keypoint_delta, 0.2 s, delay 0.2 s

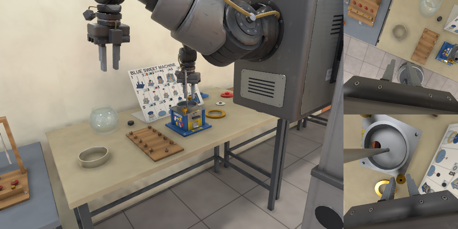R 66 361 1128, 0 100 0, -91 0 41, 29. L -197 114 708, -18 98 12, 72 5 69, 30. Base. Camera 497, -2 37 93, 100 7 0

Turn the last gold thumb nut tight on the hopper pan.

R499500500474500512527500488 L500500500 B500500500
